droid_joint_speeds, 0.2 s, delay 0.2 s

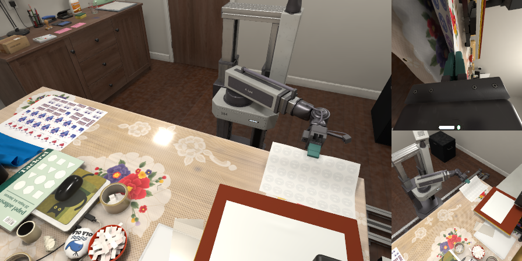R joints -66 12 9 -75 -66 -6, 401 387 58, 97 2 -23, 23 0 97, 2. Torso joints 389. Base. Camera 1102 271 701, -67 -34 -66, -43 90 -3

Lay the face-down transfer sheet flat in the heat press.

[0.26, 0.031, 0.031, -0.82, 0.25, 0.42, 1.00, 0.000, 0.000, 0.000, 0.00]
